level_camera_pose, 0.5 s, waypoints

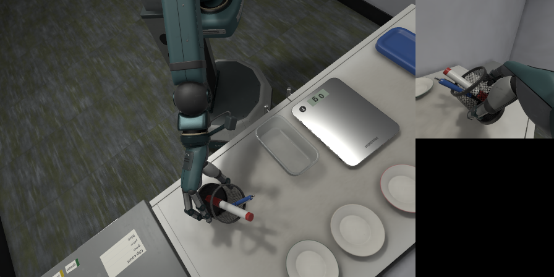R -97 576 97, 40 79 -47, -58 -18 -80, 74, tips 15 1 126, 21 91 128, 4 89 125. Camera 671, -18 90 39, 98 20 0
R476644274540579453442482420074t500500500i500500500m500500500

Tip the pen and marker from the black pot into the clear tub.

R486641279515596476485479403059t501521501i500491501m500488498
